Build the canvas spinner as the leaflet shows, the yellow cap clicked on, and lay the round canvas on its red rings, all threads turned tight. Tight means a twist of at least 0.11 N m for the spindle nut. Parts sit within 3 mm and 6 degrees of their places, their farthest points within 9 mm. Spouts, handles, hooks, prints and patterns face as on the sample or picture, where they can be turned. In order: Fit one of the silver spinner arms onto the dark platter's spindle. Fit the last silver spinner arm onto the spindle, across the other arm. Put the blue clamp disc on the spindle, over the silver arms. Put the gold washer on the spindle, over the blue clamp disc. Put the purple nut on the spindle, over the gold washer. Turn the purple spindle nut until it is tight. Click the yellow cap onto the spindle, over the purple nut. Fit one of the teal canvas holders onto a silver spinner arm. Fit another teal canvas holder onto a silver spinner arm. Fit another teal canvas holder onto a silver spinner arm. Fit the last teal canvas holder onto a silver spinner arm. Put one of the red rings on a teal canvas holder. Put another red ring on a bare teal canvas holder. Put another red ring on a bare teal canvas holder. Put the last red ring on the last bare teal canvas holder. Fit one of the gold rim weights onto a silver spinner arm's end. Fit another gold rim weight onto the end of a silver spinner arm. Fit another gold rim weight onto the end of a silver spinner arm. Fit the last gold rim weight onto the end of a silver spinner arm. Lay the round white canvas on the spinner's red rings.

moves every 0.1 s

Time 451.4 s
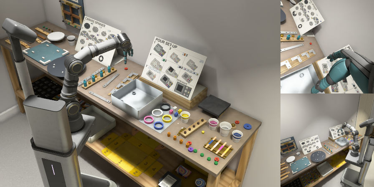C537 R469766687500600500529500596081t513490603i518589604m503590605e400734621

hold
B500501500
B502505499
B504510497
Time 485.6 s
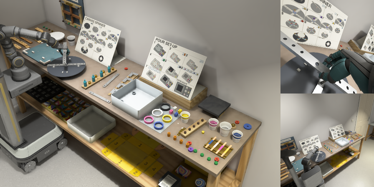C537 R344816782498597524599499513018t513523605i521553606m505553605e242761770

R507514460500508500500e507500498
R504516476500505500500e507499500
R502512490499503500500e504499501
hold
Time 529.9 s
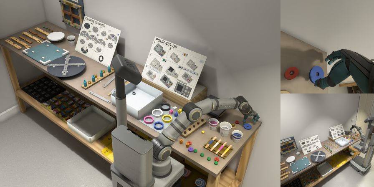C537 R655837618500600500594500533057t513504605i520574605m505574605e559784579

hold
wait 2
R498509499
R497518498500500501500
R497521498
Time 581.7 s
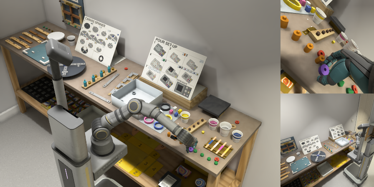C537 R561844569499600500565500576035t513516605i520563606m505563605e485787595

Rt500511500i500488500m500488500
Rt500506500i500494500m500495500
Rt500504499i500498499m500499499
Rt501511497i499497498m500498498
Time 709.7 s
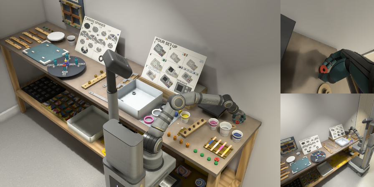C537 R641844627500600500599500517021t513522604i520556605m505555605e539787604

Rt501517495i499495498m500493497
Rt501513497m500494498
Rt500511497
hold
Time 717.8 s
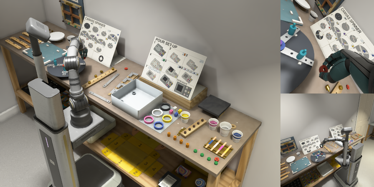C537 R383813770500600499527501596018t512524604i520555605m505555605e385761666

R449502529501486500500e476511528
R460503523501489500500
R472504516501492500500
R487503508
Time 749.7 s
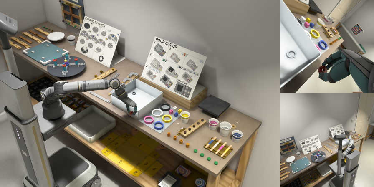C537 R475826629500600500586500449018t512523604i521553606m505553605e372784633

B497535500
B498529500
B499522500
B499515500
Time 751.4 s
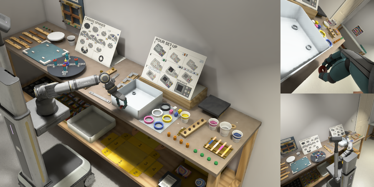C537 R458823642500600500588500453018t512523604i521553606m505553605e358789636

R461489543500487500500e467486492
R457493547500485500500t502515496i498490497e466488492
R456496548500485501500t503516495i498489496m500495498e468492493
R456497548500485501500t503518494m500494497e471495494
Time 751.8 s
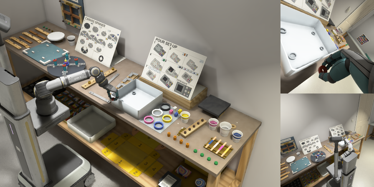C537 R445820656501600500594499467018t512523604i521553606m505553605e346784633

R456497549500485501500e475498493
R456497549500484501500e479500493
R456497549501484501500e482502494
R456498549501484501500e486504494
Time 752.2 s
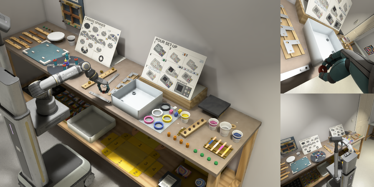C537 R429819673501600499599499486017t513523604i521553606m505553605e337783630

R457498549501485501500e491504495
R457497549500485501500e495503496
R458497550500484501500e500502499
R459497551501484501500e504501501
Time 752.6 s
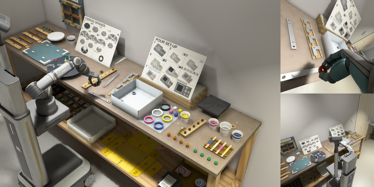C537 R410818692501600499600499507017t513523604i521553606m505553605e335784629

R460498552501484501500e509498503
R461497552501485501500e512494507
R461497553500484501500e515491511
R462498554501484501500e517488515
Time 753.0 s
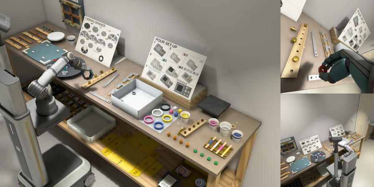C537 R396817711501600499596500527017t513523604i521553606m505553605e338783631

R464497555501484501500e518485519
R465497555501485501500e518482524
R466497556500485501500e517481529
R467497557501484501500e515479533
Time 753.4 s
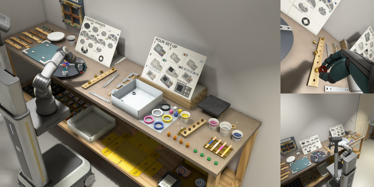C537 R382816731500600499589500545017t513523604i521553606m505553605e344776640

R469497557501484501500e511479537
R470497557501484500500e507478540
R470497558501485500500e503480543
R470497558501485500500e498481545
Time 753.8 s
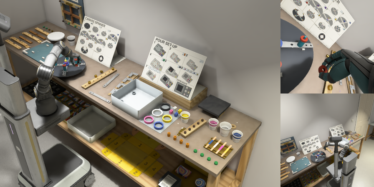C537 R370815751501600499579500562017t513523604i521553606m505553605e347768655

R470497558501485501500e493483546
R470497557501484501500e487484547
R470496558501484500500e480486548
R471497558501484500500
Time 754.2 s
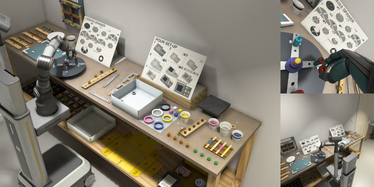C537 R358814772500600499565501576017t513523604i521553606m505553605e342762672

R471497557501485500500
R472498555501486500500
R475498550502487500500
R481500540502489500500
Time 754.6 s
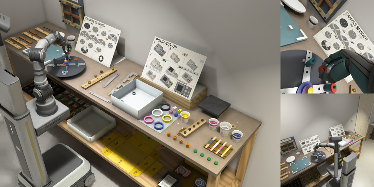C537 R347814791500600499551501586017t513523604i521553606m505553605e325760690

R489502527502493500500
R495502514501496500500
Rt502513497i498490497m500496499
Rt502512497m500497499
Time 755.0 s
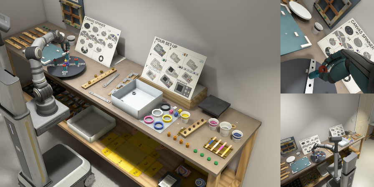C537 R344815798500600500545500590017t513523604i521553606m505553605e319762697

hold
R502500499i498491497
R502501499
R503502498
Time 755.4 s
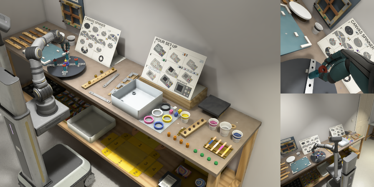C537 R344815798500600500545500590018t513523604i521553606m505553605e319762697

R503503498
R501504498
R500505499500500501500
R501505500
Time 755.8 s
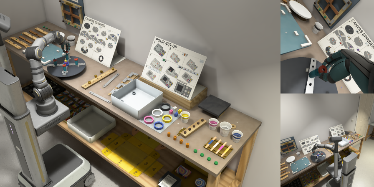C537 R344816798500600500545500589018t513523604i520553606m505553605e319762696

R503506500
R503508500
R501511500
R501514499t502514496m500496499
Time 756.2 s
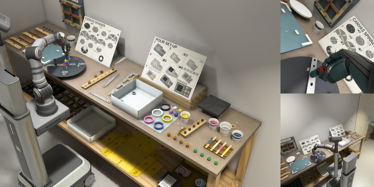C537 R344819798500600500545500590018t513523604i520553606m505553605e319762697

R501515499t502516496i498490497m500495499
Rt502517494i498489496m500494498
Rt502518494i498488496
hold
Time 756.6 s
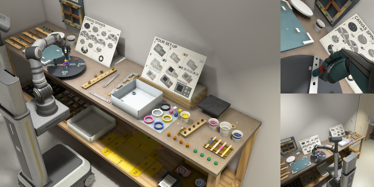C537 R344822798500600500545500590017t513523604i521553606m506552605e319762697

hold
Rt501511497i498493498m499497499
Rt500502500i500499500m500499500
Rt500499500i500501500m500501500
Rt500499500i500501500m500502500
R501502500t500498500i500502500m500502500
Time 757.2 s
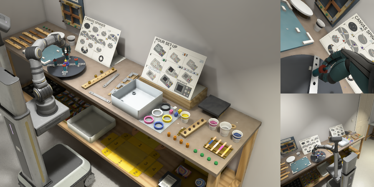C537 R344822798500600500545500589020t512521604i521555606m506554605e319762697

Rt500498500i500502500m500503500
Rt500494500i500508499m500507500
Rt500496500i499506499
Rt500498500
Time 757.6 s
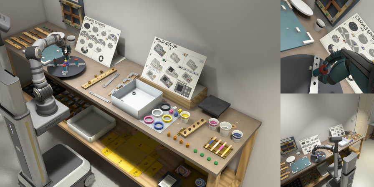C537 R344823798500600500545500589029t512518604i521560605m506559605e319762698

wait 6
R502500500
hold
hold
hold
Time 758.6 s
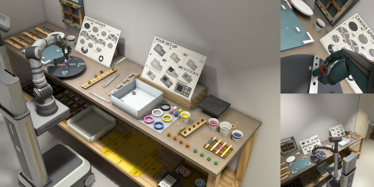C537 R345823798500600500545500589033t512517604i520562605m506561605e319762698

R502486498
R505472496i500501500
R516464487500501500500t500501500i500499500
R528467477
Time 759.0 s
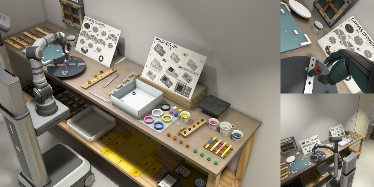C537 R346815796500600500545500589032t512517604i520562605m506561605e321761695

R539481468500502500500
R545497463
R547511462500502500500e538500465
R547517461
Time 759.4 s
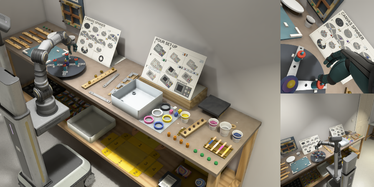C537 R360811786500600501546500589031t512517604i520561605m506561605e334760683

R546520462500502500500
R546519462
R546519462
R546519462499501500500e517508476
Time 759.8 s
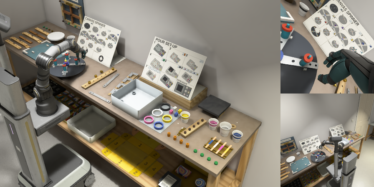C537 R379819770500600501548499588031t512517604i520561605m506561605e343762672

R546520462499502500500e516509477
R546520463e516510479
R544520464500502499500e515510481
R541521467
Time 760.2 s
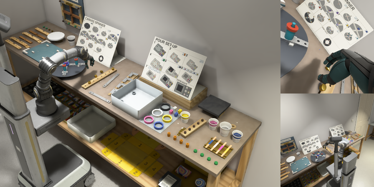C537 R394825758500600501550500587031t512517604i520561605m506561605e349766664

R531520474
R521516483500501500500
R511510492
hold
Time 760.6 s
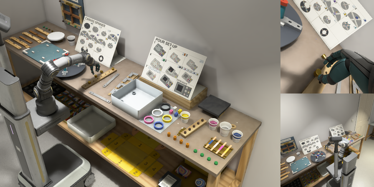C537 R405832749500600501551499586031t512517604i520561605m506561605e353768661

hold
hold
R500508501499500500500
R499517502
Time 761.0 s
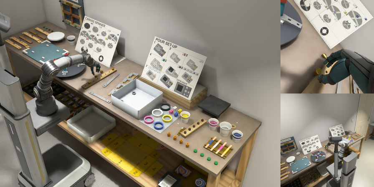C537 R405834749500600500551500586031t512517604i520561605m506561605e353768661

R499521502499500500500
R500518501
R500510500
R500504500
